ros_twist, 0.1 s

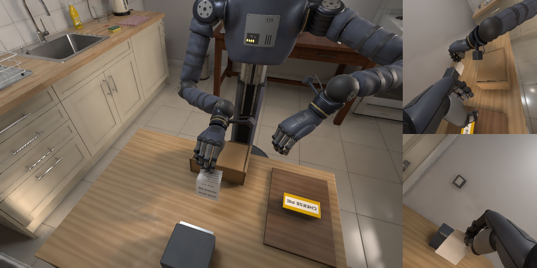R 644 -84 173, 70 -5 -71, 71 -6 71, 0, tips 15 41 123, 20 52 125, 4 52 125, -12 46 120, -27 49 109. L 505 130 189, 0 0 -100, -51 86 0, 30, tips 15 -24 124, 21 -69 125, 4 -70 125, -12 -70 122, -27 -72 109. Camera 1024 -12 680, -70 -18 -69, -24 97 -1

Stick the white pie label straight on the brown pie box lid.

right_twist: {linear: {x: -0.214, y: 0.014, z: 0.068}, angular: {x: -0.05, y: -0.06, z: -0.07}}
right_gripper: {position: 0.000}
right_thumb: {thumb_x: 0.000, thumb_y: 0.000, thumb_z: 0.000}
right_index: {index_x: 0.000, index_y: 0.000, index_z: 0.000}
right_middle: {middle_x: 0.000, middle_y: 0.000, middle_z: 0.000}
right_ring: {ring_x: 0.000, ring_y: 0.000, ring_z: 0.000}
right_little: {little_x: 0.000, little_y: 0.000, little_z: 0.000}
left_twist: {linear: {x: 0.000, y: 0.000, z: 0.000}, angular: {x: 0.00, y: 0.00, z: 0.00}}
left_gripper: {position: 0.030}
left_thumb: {thumb_x: 0.000, thumb_y: 0.000, thumb_z: 0.000}
left_index: {index_x: 0.000, index_y: 0.000, index_z: 0.000}
left_middle: {middle_x: 0.000, middle_y: 0.000, middle_z: 0.000}
left_ring: {ring_x: 0.000, ring_y: 0.000, ring_z: 0.000}
left_little: {little_x: 0.000, little_y: 0.000, little_z: 0.000}
